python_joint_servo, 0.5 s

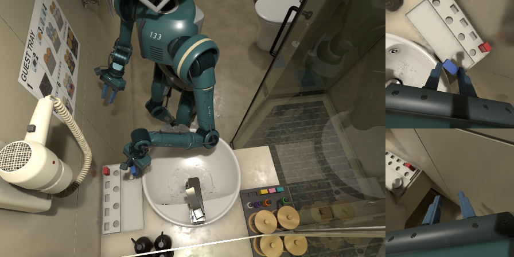R joints 13 13 -51 137 -9 -102 38, 369 -41 982, 66 14 -74, 20 -98 -1, 35. L joints 17 36 -9 117 34 -104 29, 457 308 958, 36 3 -93, 12 -99 2, 34. Torso joints 465. Base. Camera 458 640 1912, -29 -30 -91, -76 64 3
right.servo_j([0.231, 0.220, -0.883, 2.387, -0.163, -1.786, 0.670])
right.gripper.move(0.035)
left.servo_j([0.297, 0.620, -0.156, 2.050, 0.586, -1.814, 0.515])
left.gripper.move(0.034)
torso.move(0.465)
base.move(0.000, 0.000, 0.000)

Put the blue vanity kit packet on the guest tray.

right.servo_j([0.231, 0.220, -0.884, 2.387, -0.165, -1.788, 0.670])
left.servo_j([-0.338, 0.793, 0.403, 2.367, 0.751, -1.761, 0.704])
left.gripper.move(0.030)
